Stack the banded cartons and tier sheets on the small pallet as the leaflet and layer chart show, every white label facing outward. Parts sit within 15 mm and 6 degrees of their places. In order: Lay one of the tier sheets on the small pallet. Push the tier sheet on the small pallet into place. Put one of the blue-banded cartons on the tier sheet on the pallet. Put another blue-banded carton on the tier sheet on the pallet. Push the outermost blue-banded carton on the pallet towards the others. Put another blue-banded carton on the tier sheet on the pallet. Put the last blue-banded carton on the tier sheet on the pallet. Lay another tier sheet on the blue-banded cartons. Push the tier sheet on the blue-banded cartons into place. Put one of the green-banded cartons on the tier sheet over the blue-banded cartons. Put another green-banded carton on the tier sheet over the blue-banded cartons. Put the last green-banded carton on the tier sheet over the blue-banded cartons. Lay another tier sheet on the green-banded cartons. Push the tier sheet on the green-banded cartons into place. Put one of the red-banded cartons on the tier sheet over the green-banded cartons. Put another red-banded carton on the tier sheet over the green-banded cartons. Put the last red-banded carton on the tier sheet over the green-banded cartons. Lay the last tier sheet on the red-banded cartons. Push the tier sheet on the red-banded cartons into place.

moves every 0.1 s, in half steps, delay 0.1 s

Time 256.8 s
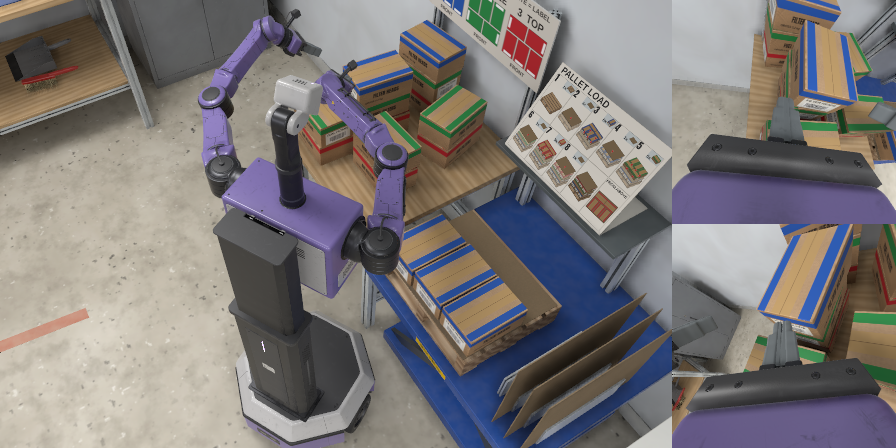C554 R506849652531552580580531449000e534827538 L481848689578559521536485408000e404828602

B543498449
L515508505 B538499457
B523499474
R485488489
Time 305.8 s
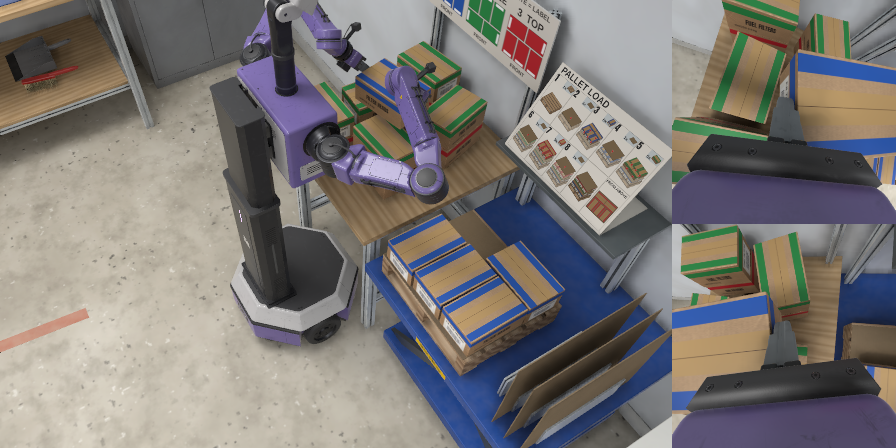C554 R565844618541579546570504429000e557820512 L522844657558578524556483419000e454809719

B498500489
B498500487
B498500485
B498500484
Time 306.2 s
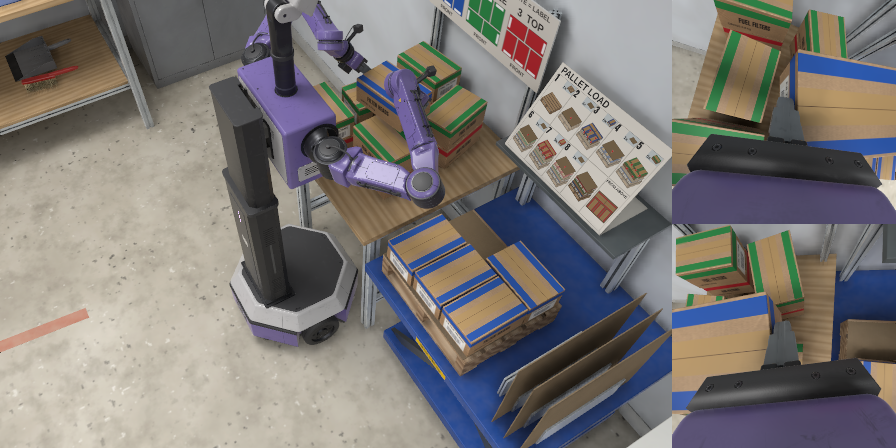C554 R565844613543579544568504427000e554820509 L523844654559578522553483417000e457809718

B497500483
B497500482
B497500482
B498500483
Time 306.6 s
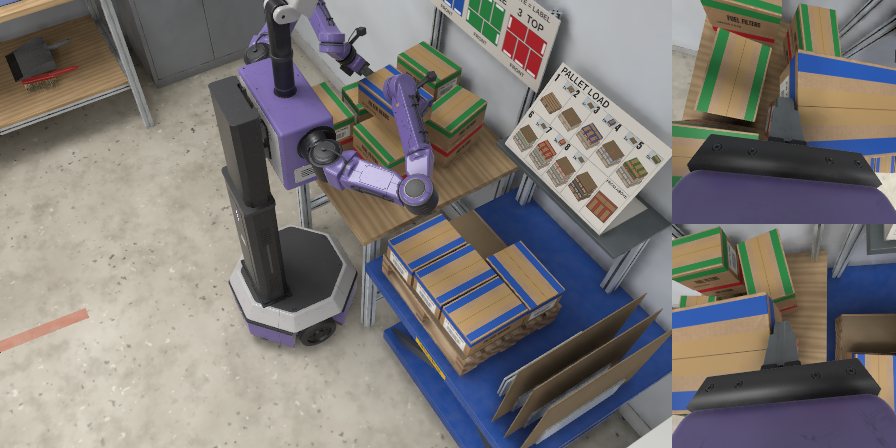C554 R565844606545579542564504423000e548820502 L526844649560578519549483414000e464809717

B498500484
B498500485
B498500487
B499500489
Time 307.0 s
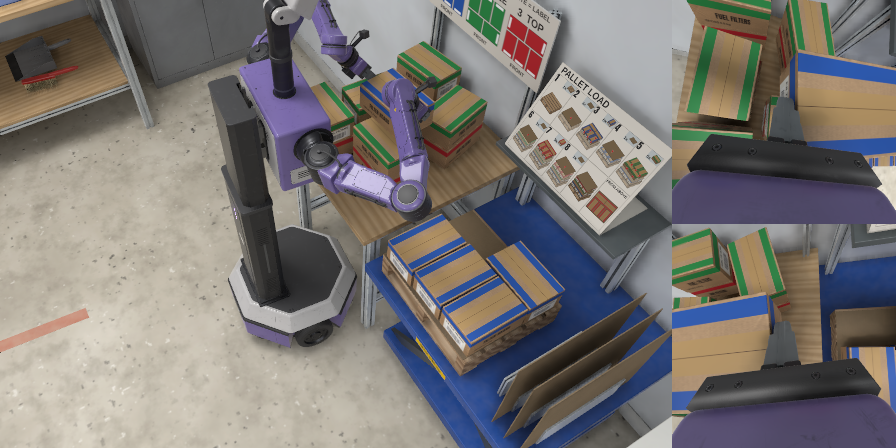C554 R565844601547579540560504420000e543820497 L527844645561578516545483412000e468809716

B499500492
B499500495
hold
B500500498
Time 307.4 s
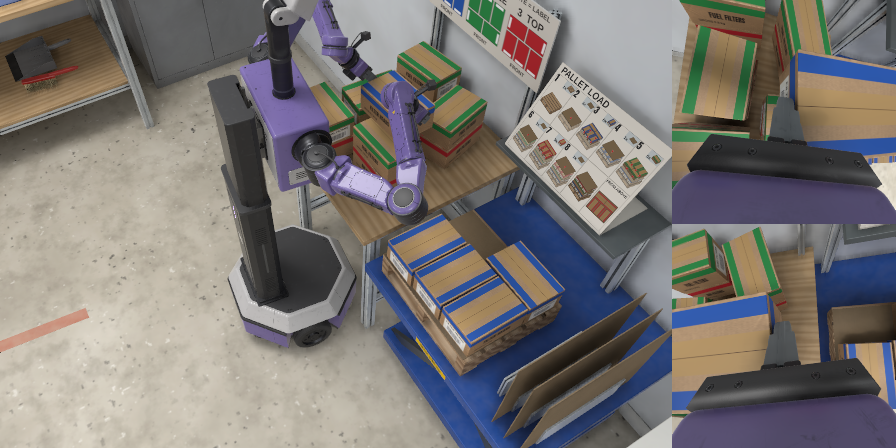C554 R565844599548579539559505419000e541820495 L528844643561578515544483412000e470809715

B500500496
B499500493
B498500491
B498500489
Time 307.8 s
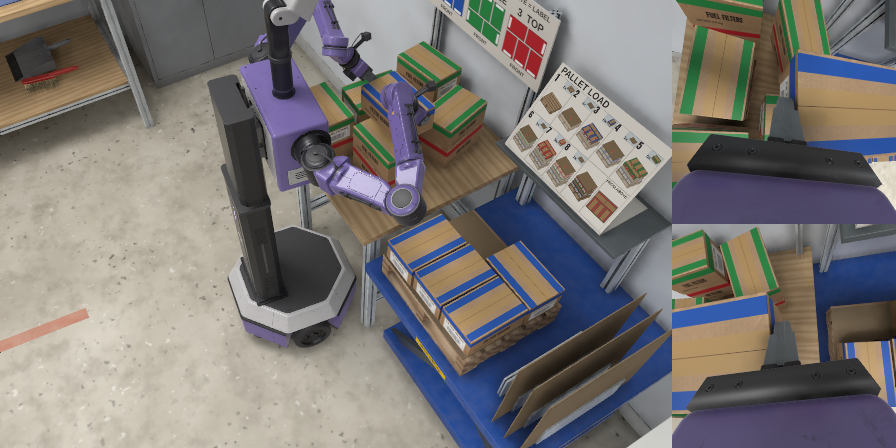C554 R565844597548579538558504418000e539820494 L529844642561578514542483411000e472809715

B498500486
B498500484
B498500483
B498500483
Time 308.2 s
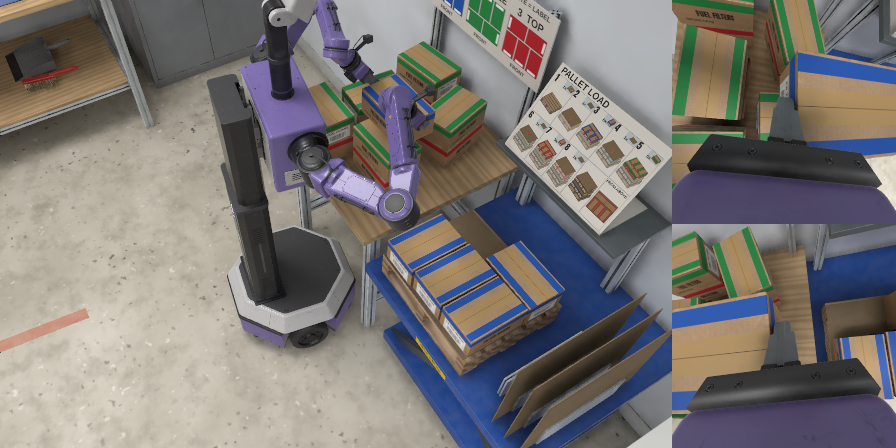C554 R564844591550579536554504416000e534820490 L530844638562578511538483409000e476809713

B497500482
B497500482
B497500483
B498500484
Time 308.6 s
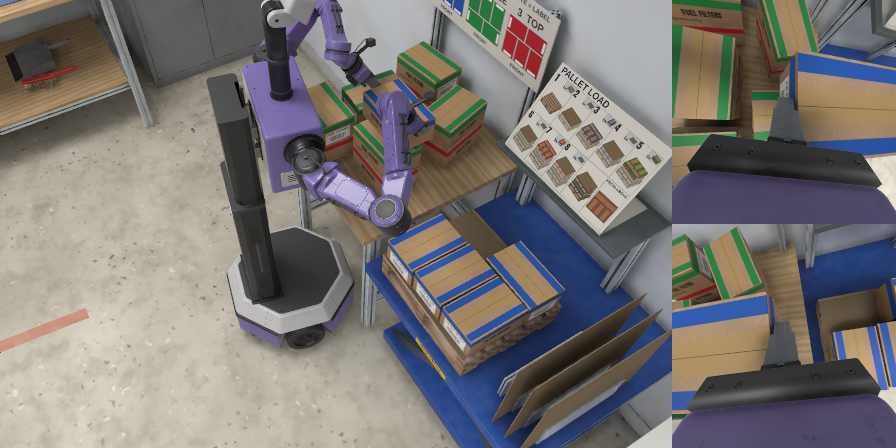C554 R563844585552579534550504413000e528820485 L531844633562578508534483407000e481809711

B498500486
B498500488
B498500490
B499500492
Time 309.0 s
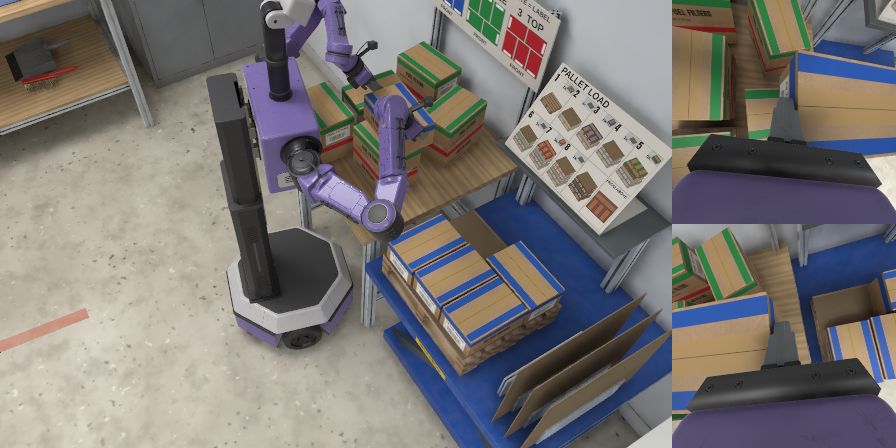C554 R562844580553579532547505412000e524820482 L532844630562578506530483406000e485809709

hold
B500500498
B500500498
B499500496
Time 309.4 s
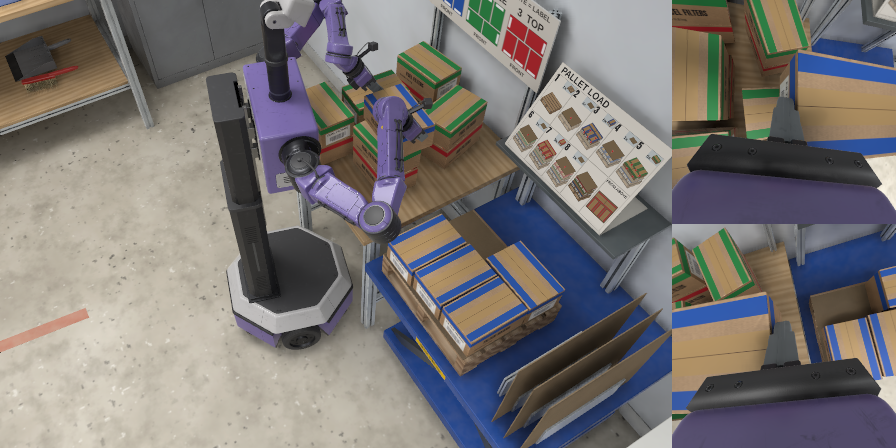C554 R562844579553579531546504411000e522820481 L532844629562578505529483406000e486809709

B499500493
B499500490
B498500487
B498500486
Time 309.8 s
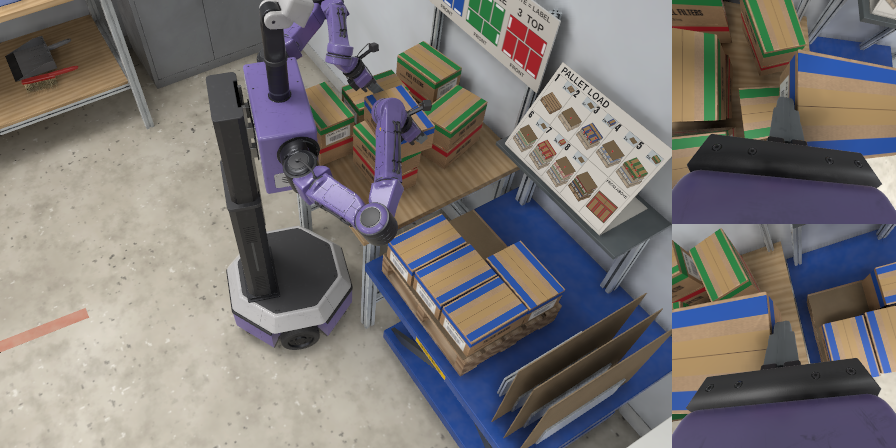C554 R561844576554579530544504410000e519820479 L533844627563578504527483405000e488809707

B498500484
B498500483
B497500482
B497500482
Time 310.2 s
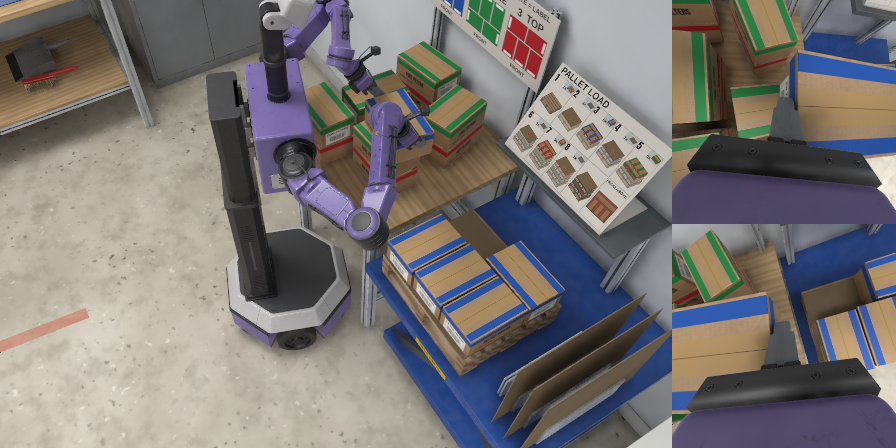C554 R559844570555579527539504408000e513820475 L533844622563578501523483404000e493809705

B497500483
B498500484
B498500485
B498500486
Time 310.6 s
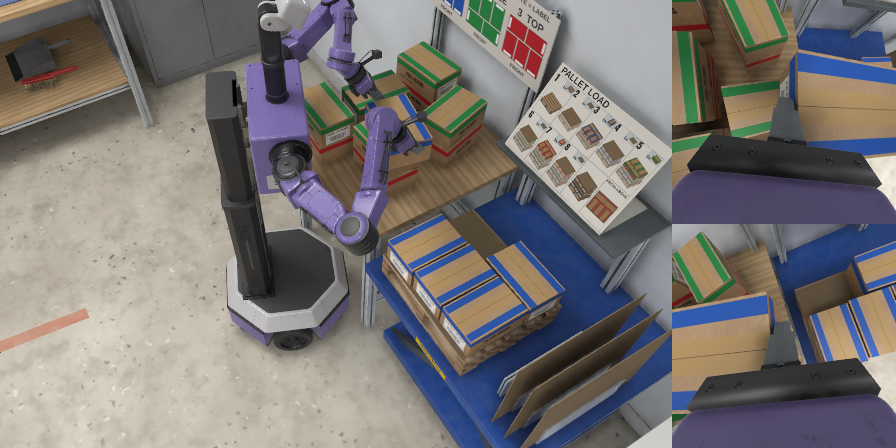C554 R557844564556579525535504406000e506820471 L534844618563578498518483403000e497809702

B498500488
B499500491
B499500494
hold
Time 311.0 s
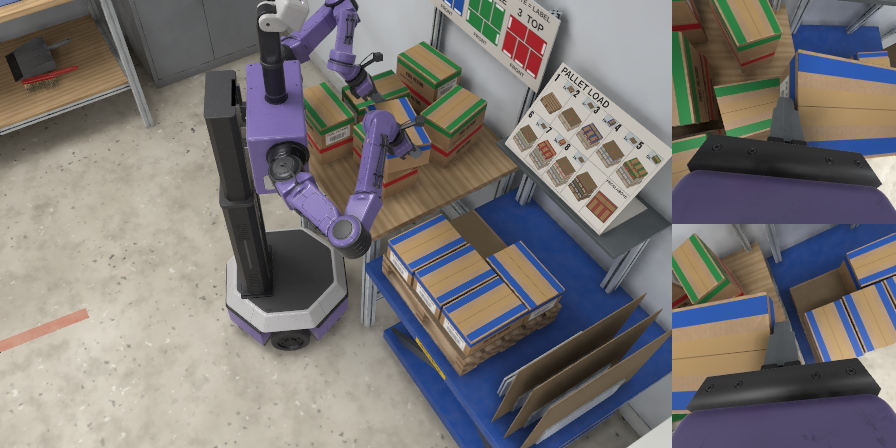C554 R556844561557579523532505405000e503820470 L534844615563578496515483403000e500809700

B500500499
B500500499
hold
hold
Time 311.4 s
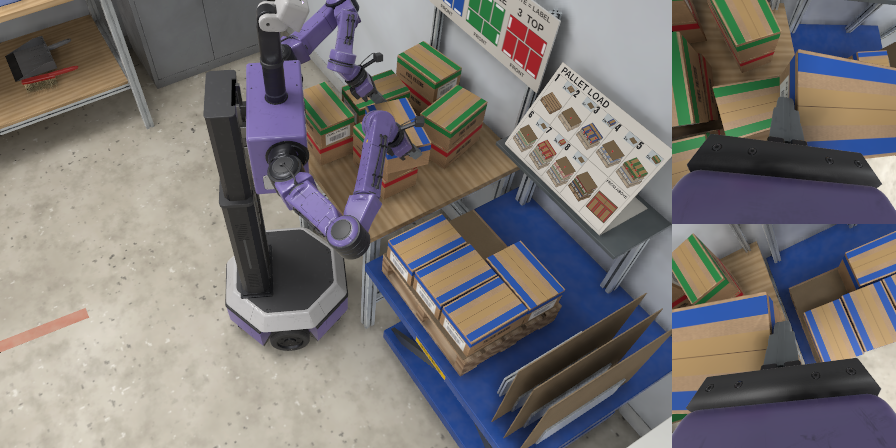C554 R556844561557579523532504405000e502820469 L534844615563578496515483403000e500809700

hold
hold
R499490507 L507486486496504495500
R509490501502498499500 L515486479
R527488491502496499500 L529484466496500495500
